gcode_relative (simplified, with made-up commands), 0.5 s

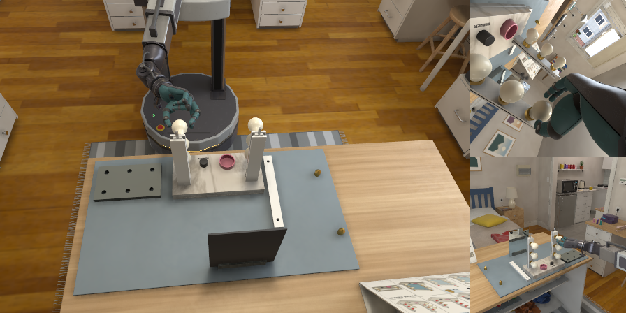R 801 50 239, 100 -1 5, 1 100 4, 50, tips 15 15 122, 23 80 123, 6 80 123, -8 31 78, -18 32 70. Base. Camera 1414 148 973, -56 6 -83, 4 100 5

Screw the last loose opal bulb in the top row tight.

G91 G1 X12.1 Y-0.9 Z-1.8 A-38.1 B-2.0 C0.8 S50.6
